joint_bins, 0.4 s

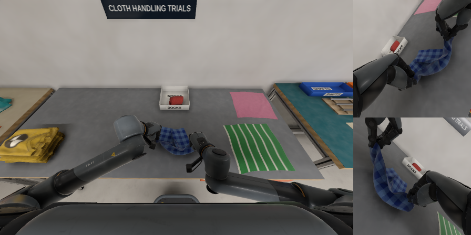R joints 8 58 -68 140 -21 -69 75, 377 -81 913, 20 4 -98, 95 23 21, 0, tips 15 43 123, 24 48 124, 6 50 125, -13 48 121. L joints 8 49 -43 143 22 -83 39, 393 104 941, -11 6 -99, -89 44 12, 0, tips 16 -42 123, 24 -51 125, 6 -46 124, -13 -47 121. Torso joints 714. Base. Head 0 52. Camera 125 0 1462, 62 0 -79, 0 -100 0

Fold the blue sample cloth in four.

122 104 176 138 185 100 76 0 128 128 128 128 128 128 128 128 128 128 128 128 131 125 133 125 124 132 132 0 128 128 128 128 128 128 128 128 128 128 128 128 128 128 128 128 128 128
